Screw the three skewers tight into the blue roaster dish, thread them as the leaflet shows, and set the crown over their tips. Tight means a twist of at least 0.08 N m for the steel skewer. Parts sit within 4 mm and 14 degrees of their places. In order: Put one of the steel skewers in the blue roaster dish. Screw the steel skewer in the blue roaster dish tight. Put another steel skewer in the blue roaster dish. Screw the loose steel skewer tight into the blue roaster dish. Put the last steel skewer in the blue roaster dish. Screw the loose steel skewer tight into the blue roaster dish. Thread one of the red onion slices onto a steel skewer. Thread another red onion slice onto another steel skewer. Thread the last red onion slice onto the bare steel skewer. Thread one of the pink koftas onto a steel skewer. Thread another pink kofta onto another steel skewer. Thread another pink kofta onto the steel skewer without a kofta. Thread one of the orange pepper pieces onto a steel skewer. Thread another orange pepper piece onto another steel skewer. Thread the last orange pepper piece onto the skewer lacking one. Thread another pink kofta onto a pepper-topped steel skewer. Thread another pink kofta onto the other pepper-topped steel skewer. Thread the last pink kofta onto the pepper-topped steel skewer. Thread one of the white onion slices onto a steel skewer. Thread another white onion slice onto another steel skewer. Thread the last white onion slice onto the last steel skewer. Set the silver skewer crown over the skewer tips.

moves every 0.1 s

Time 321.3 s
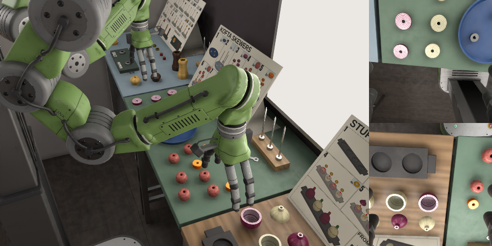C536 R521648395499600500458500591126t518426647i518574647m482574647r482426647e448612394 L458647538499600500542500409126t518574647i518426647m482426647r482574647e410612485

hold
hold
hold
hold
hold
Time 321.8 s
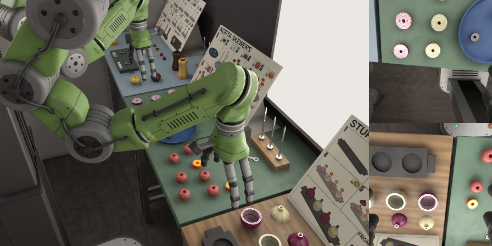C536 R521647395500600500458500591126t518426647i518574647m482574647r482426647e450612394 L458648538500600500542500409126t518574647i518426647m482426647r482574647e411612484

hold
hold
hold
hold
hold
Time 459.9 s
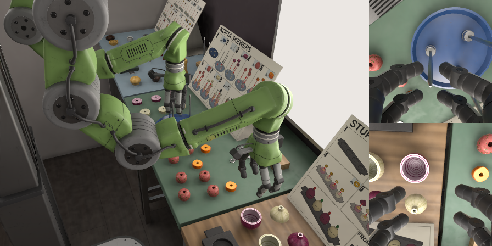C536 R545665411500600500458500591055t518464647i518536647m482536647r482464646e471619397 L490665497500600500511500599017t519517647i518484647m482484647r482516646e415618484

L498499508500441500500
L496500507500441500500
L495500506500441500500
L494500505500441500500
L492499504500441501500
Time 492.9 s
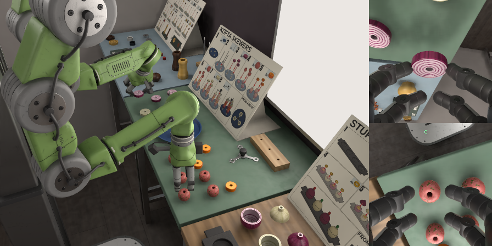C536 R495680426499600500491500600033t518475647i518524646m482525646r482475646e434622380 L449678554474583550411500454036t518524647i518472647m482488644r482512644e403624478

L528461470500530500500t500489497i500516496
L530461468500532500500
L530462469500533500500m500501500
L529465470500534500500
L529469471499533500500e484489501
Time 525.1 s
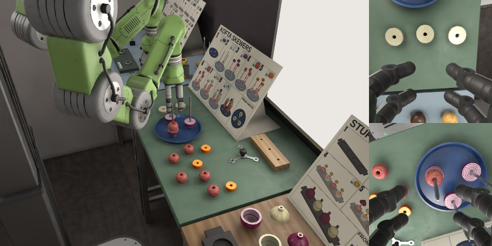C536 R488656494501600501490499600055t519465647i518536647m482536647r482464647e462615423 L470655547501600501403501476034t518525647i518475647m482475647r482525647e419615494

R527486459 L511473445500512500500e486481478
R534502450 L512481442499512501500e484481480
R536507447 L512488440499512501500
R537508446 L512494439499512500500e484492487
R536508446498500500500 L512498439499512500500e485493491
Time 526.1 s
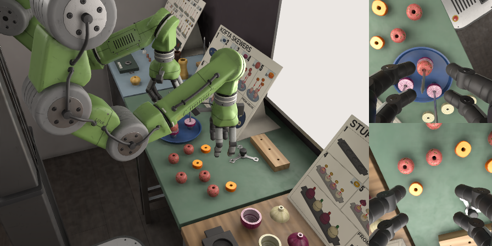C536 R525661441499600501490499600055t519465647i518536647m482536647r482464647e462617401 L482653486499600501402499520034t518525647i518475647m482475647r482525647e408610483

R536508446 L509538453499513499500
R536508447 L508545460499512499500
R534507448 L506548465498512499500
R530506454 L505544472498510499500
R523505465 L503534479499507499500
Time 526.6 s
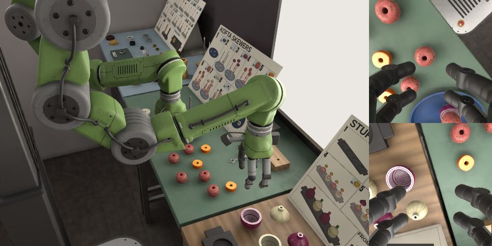C536 R543665415499600501491499600055t519465647i518536647m482536647r482464647e468616398 L486676468499600501408499539034t518525647i518475647m482475647r482525647e411620483

R513503478 L501522487499505499500
R505500489 L500510494
hold
R499499500
hold
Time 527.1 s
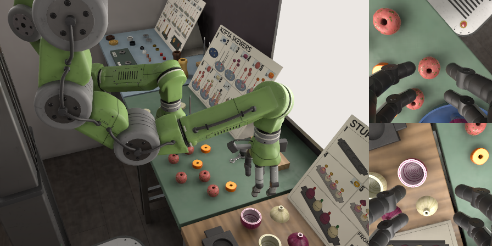C536 R545665411500600500491500600055t519465647i518536647m482536647r482464647e471616397 L487680465500600500409500542034t518525647i518475647m482475647r482525647e412621483

hold
hold
R500499501
R499499502
hold
hold
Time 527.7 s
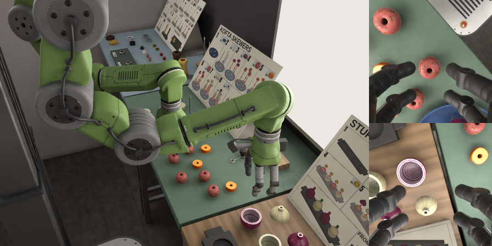C536 R545665412500600500491500600055t519465647i518536647m482536647r482464647e471616397 L487680465500600500409500542034t518525647i518475647m482475647r482525647e412621483

hold
L500510500
L500520501
L500524501
L500521501
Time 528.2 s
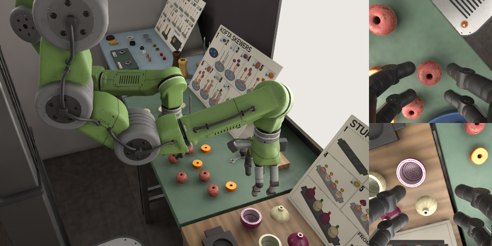C536 R545665412500600500491500600055t519465647i518536647m482536647r482464647e471616397 L487686465500600500409500542034t518525647i518475647m482475647r482525647e412623483

L500517500
L499513500
L499508500
hold
hold
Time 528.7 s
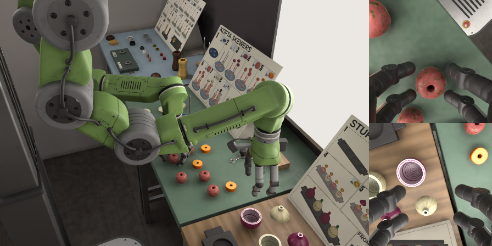C536 R545665412500600500491500600055t519465647i518536647m482536647r482464647e471616397 L487692465500600500409500542034t518525647i518475647m482475647r482525647e413624483

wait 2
Lt500496500i500504500m500504500r500496500
Lt500490500i500509500m500509500r500491500
Lt500495499i500504499m500503499r500496499
Lt500494498i500508498m500508498r500492498
Lt500497500i500503500m500503500r500497500
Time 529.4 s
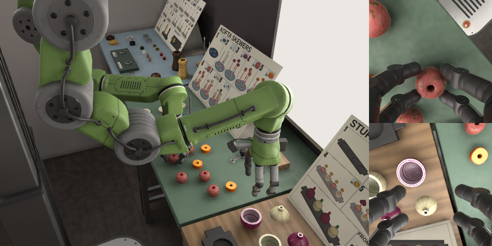C536 R545665412500600500491500600055t519465647i518536647m482536647r482464647e471616397 L487692466500600500409500542018t518517646i518482646m482482646r482517646e412624483

Lt500496500i500504500m500504500r500496500
Lt500497501i500503501m500503501r500497501
Lt500499499i500502499m500502499r500498499
Lt500496498i500506497m500507497r500494497
Lt500495497i500508496m500509496r500492496
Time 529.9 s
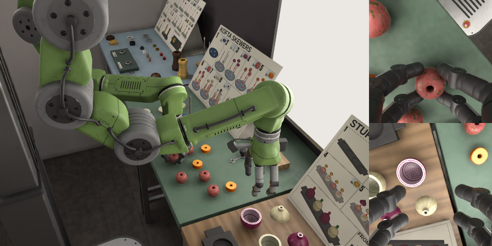C536 R545665412500600500491500600055t519465647i518536647m482536647r482464647e471616397 L487692466500600500409500542014t518515646i518485646m482485646r482515646e412624483

Lt500494498i500508497m500508497r500492497
Li500507498r500493498
hold
hold
hold
L499486501
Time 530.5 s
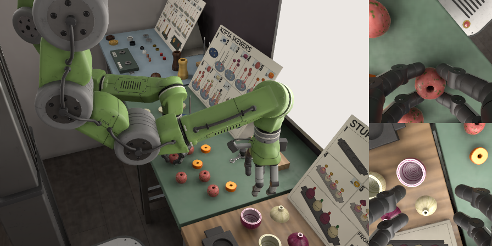C536 R545665412500600500491500600055t519465647i518536647m482536647r482464647e471616397 L487692466500600500409500542012t518514646i518486646m482486645r482514646e412624483

L501473503500499500500
L509465511500498500500
L516463520501496500500t500494498i500509497m500509497r500491497
L524463529501494500500t500493497i500510496m500510496r500490496
L528464536500493501500t500492497i500511496m500511496r500489496
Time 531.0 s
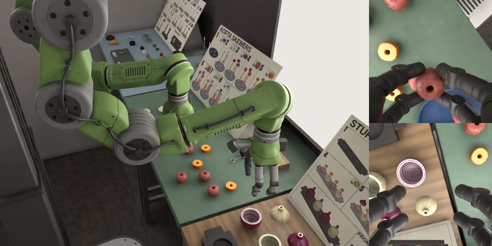C536 R545665412500600500491500600055t519465647i518536647m482536647r482464647e471616397 L494676473501600500407500537011t518513646i518486646m482486645r482513646e417621482

L530465540500492501500
L527464542501492500500
L520464544501492500500r500490496
L510465545501492500500
L498469544501493500500
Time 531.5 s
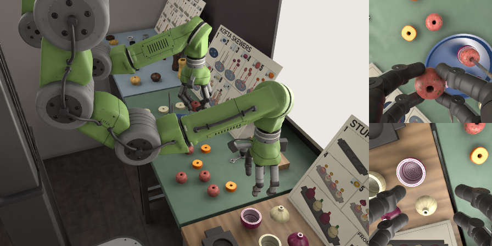C536 R546665412500600500491500600055t519465647i518536647m482536647r482464647e471616397 L506657495500600500403500523010t518513646i518486646m482486645r482513645e431613486

L488476540501494500500
L487488530501496500500
L490499519501497500500
L495503509t500494498i500509497m500509497r500492497
Lt500496498i500507498m500507498r500494498
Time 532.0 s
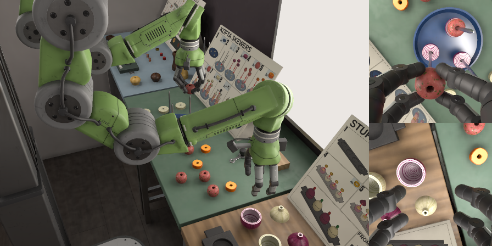C536 R545665412500600500491500600055t519465647i518536647m482536647r482464647e471616397 L501652509500600500401500516011t518513646i518486646m482486645r482513645e430611489

hold
hold
hold
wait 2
L498499500
hold
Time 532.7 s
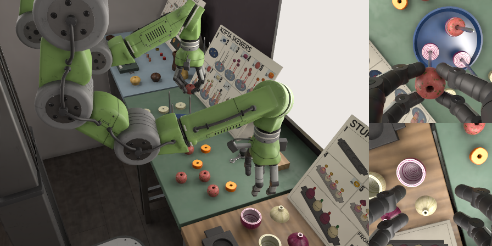C536 R545665412500600500491500600055t519465647i518536647m482536647r482464647e471616397 L501652509500600501401500517011t518513646i518486646m482486646r482513646e430611489

hold
hold
L499505500499500500500
L500510500
L500513500499501500500
L499513500
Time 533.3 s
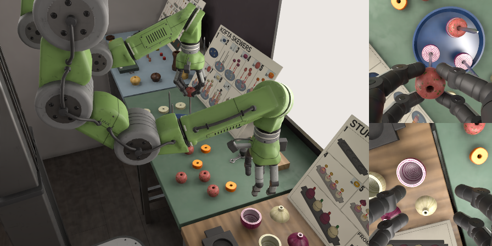C536 R545665412500600500491500600055t519465647i518536647m482536647r482464647e471616397 L502656509500600500401500517011t518513646i518486646m482486646r482513646e430613489

L498518500500500500500
L499524500
L499530500
L499533500t500494498i501508497m501508497r501492497
L499534499i501510496m501510496r501491497e496508499
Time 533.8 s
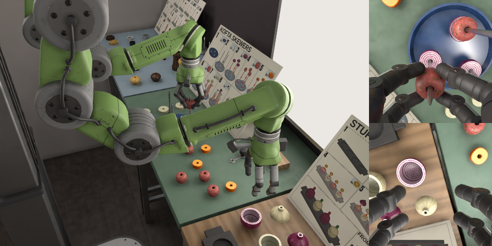C536 R545665412500600500491500600055t519465647i518536647m482536647r482464647e471616397 L502668509499600500401499517011t518513646i518486646m482486646r482513646e429618489

L498533499t500493497i501511495m501511495r501490496e496505499
L498526500i501511496m501511496r501490496
L498519500i501511496m501510496r501490496
L499509499i501510496m501510496r501489496
L499503499t499496499i501506498m501506498r501494498
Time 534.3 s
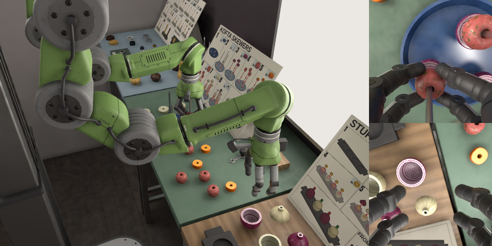C536 R545665412500600500491500600055t519465647i518536647m482536647r482464647e471616397 L501682509500600500401500517010t519513645i518487645m482487645r482513646e427620488

Li501506498m501506498r501494498
Li501506498m501506498r501494498
R497500501t499504500i500497500m500497500r500503500 Lt500496498i501505498m501505498r501495498
R488503507500498500500t499506500i500491500m500491500r500509500 L499500500t500499499i500502499m500502499r500498499
R477506514500496500500i500489500m500489500r500511500 L499498500t500501500i500499500m500499500r500501500
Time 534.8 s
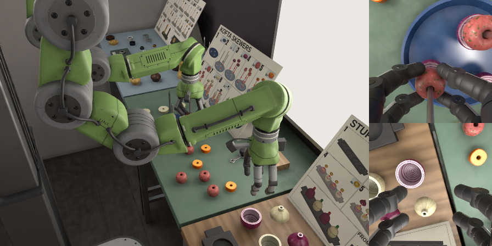C536 R544666413500600500490500599050t518468647i518534647m482533647r482466647e469616397 L502682509500600500401500517012t518514646i518486646m482486646r482514646e427620488

R463509521500495500500t500506500i500495500m500495500r500505500 L498484500i500499500m500499500r500501500
R454511527500494500500t500503500i500498500r500502500 L498468500t500502500i500498500m500498500r500502500
R449513530500493500500t500506498i500494498m500494498r500506498 L499453500t500503500i500498500m500498500r500502500
R448514530501493501500t500503500i500497500m500497500r500503500 L498445502t500507500i500494500m500494500r500506500
R450514530501493501500t500504499i500495499m500495499r500505499 L491447510t500512500i500487500m500487500r500512500
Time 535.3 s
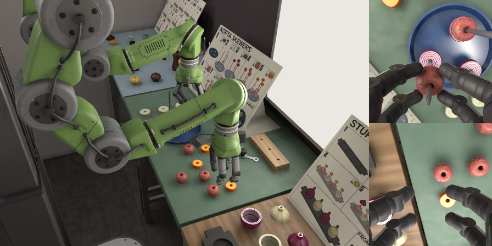C536 R524671425501600499480501598034t518475646i518525646m482525646r482475646e452620394 L501667509501600500401501517017t518517646i518484646m482483646r482516646e428616488

R450514530501493501500t500499501i500501501m500501501r500499501 L481456521t500516500i500483500m500483500r500517500
R450514530501493500500t500499500 L469475535t500514501i500485501m500485501r500516501
R453513529501493500500 L459492546
R462510523501494501500 L454504550t500504500r500505500
R473507517501496501500 L454509550i500498500m500498500
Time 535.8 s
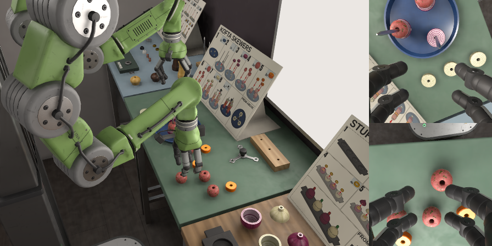C536 R497679441501600499467501594034t518475647i518525647m482525647r482475647e444621386 L485653528501600499401501517054t518535647i518465647m482465647r482535647e421611490

R485504509 L455512550
L456513550e492500504
L455515549e495500507
L455515549e498501510
L455515549e499502515
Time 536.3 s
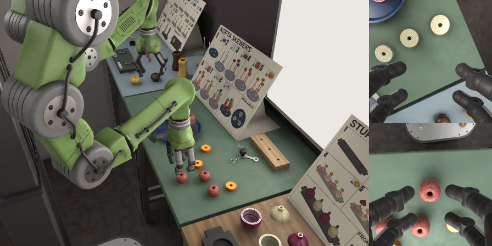C536 R493680443500600500466500594034t518475647i518525647m482525647r482475647e444621384 L464660551501600498401501517055t518536646i518464647m482464647r482536646e417612493

L457513547
L465511538
L474508528
L485504515
hold
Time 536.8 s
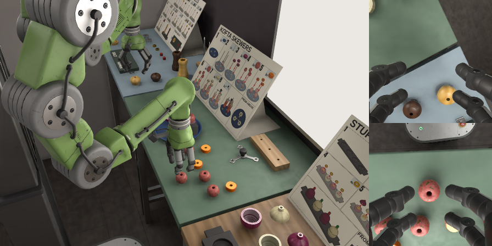C536 R493680444500600500466500594034t518475647i518525647m482525647r482475647e444621385 L447665572500600499401501517055t518536646i518464647m482464647r482536646e418612501

hold
hold
hold
hold
L500500499
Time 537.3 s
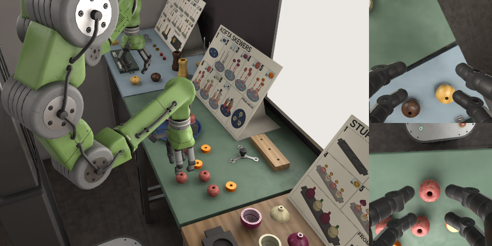C536 R493680443500600500466500594034t518475647i518525647m482525647r482475647e444621385 L446665572500600500401500517055t518536646i518464647m482464647r482536646e418612501

R499500499
hold
hold
hold
R501510499
R501520499
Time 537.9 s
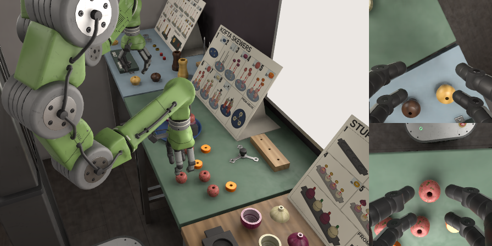C536 R493680443500600500466500594034t518475647i518525647m482525647r482475647e444622385 L447666572500600500401500517055t518536646i518464647m482464647r482536646e418612501

R501523499
R501521499
R501517499501499499500
R500513498
R499507499
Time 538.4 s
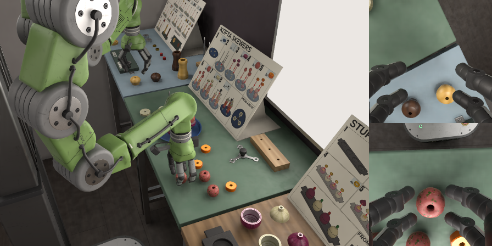C536 R494692443500600500465500594034t518475647i518525647m482525647r482475647e444624385 L447666572500600500401500517055t518536646i518464647m482464647r482536646e418612501

hold
hold
hold
Rt500506500i500494500m500494500r500506500
Rt500511500i500488500m500488500r500512500
Rt500507500i500494500m500494500r500506500
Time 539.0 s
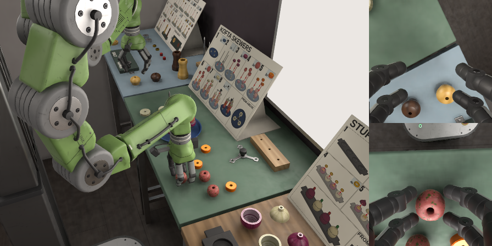C536 R494692443500600500465500594025t518480647i518521647m482521647r482479647e444624385 L447666572500600499401500517055t518536646i518464647m482464647r482536646e418612501

Rt500504499i500492498m500492498r500507498
Rt500502500i500497500m500497500r500503500
Ri500497499m500497499r500503499
Rt500505499i500493498m500493498r500507498
Rt500508497i500488495m500488495r500512495
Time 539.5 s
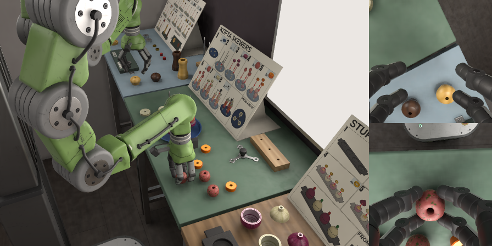C536 R494692443500600500465500594014t518484647i518515646m482514646r482485646e444624385 L447666572500600500401500517055t518536646i518464647m482464647r482536646e418612501

Rt500509496i500487495m500487495r500513495
hold
Rt500507497m500490496
hold
hold
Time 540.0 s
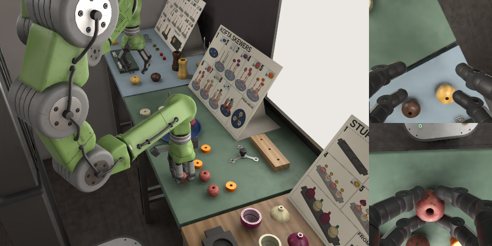C536 R494692443500600500465500594009t519487645i518513646m482512645r482487646e444624385 L447666572500600500401500517055t518536646i518464647m482464647r482536646e418612501

R500487500
R499473502
R497463511
R496459522
R495457534
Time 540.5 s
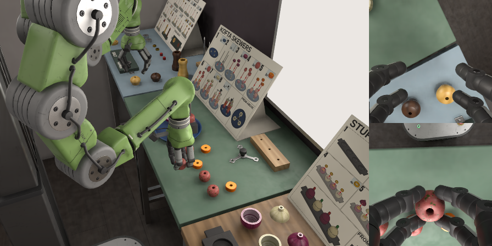C536 R493679448501600501465500594009t519487645i518512646m482511645r482487646e446622387 L446665571500600500401500517055t518536646i518464647m482464647r482536646e418612501

R494458542
R493459545e522486535
R493460546500501501500
R493463547
R492467549
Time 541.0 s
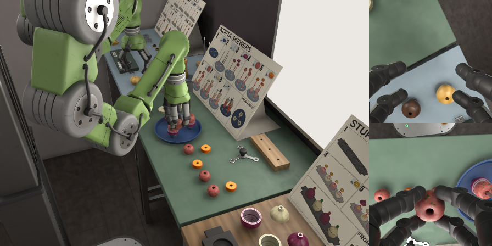C536 R490658472500600500466500594008t519488645i518512646m482511645r482487646e457615405 L447666572500600499401500517055t518536646i518464647m482464647r482536646e418612501

R491473552
R491480555
R491488558
R492494558
R492499553
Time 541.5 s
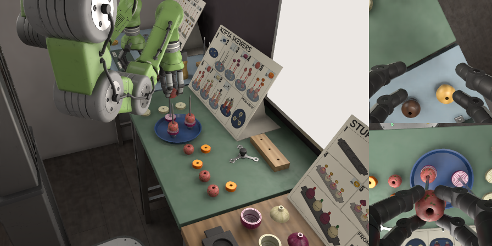C536 R486649499500600499466501594009t519487645i518512646m482512645r482487646e463607431 L447666572500600500401500517055t518536646i518464647m482464647r482536646e418612501

R493502544 L500499498
R495506530
R497509516
R499508505
hold
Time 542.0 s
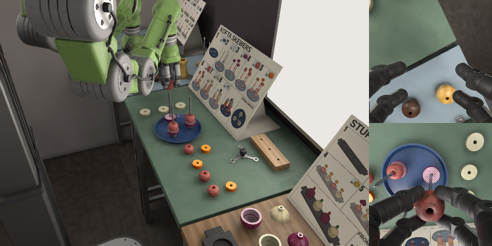C536 R483652517500600499466501594009t519487645i518512646m482512645r482487646e464604443 L447666572500600500401500517055t518536646i518464647m482464647r482536646e417612501

hold
hold
hold
hold
hold
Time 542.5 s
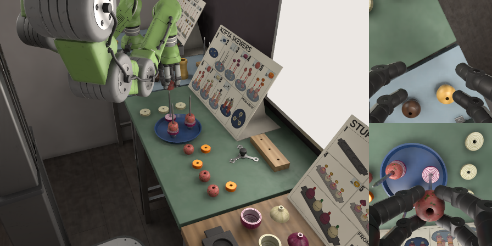C536 R483652517500600500466500594009t519487645i518512646m482512645r482487646e464605443 L447666572500600499401500517055t518536646i518464647m482464647r482536646e417612501

hold
Ri501489496m501491497r501511496
Ri501489496m501491497r501511496
Ri501489496m501491497r501511496
Ri501489495m501491496r501511495
R499502498t499506498i501489495m501490496r501511495
R498507498i501489495m501490496r501511495
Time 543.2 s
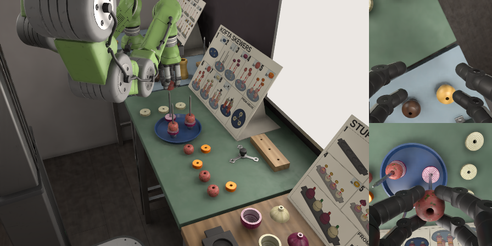C536 R483653517500600500466500594009t519487646i518512646m482512645r482487646e464605443 L447666572500600499401500517055t518536646i518464647m482464647r482536646e418612501

R498510498i501490496m501491497r501511496
R498512499i501490495m501491496r501511495
R499515499500500500500i502490495m502491496r501511495
R499521499i502490495m502491496r502511495
R500527499i502490496m502491497r502511496
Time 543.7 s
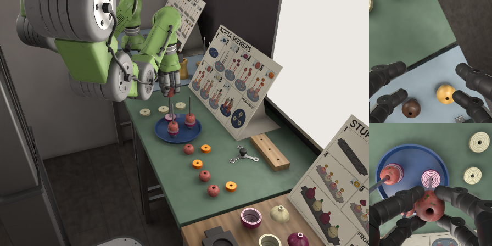C536 R483661517500600500466500594010t519486646i518512645m482512645r482487645e464607442 L447666572500600500401500517055t518536646i518464647m482464647r482536646e417612501

R500532498i502490496m502491497r502511495
R500533498i502490496m502491497r502511495
R500533498i502490496m502491497r502511496
R499530498i502489496m502490497r502511496
R499522499i502489496m502490497r502511496
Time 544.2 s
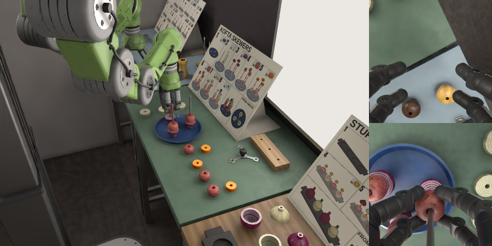C536 R483678517500600499466501594010t519487646i518512645m482513645r482487646e464610442 L447666572500600500401500517055t518536646i518464647m482464647r482536646e417612501

R499513499i502489496m502490497r502511496
R500505499i502489495m502490496r502511495
Ri502490495m502490496r502511495
Ri502490495m502490496r502511495
Ri502490496m502491496r502511495
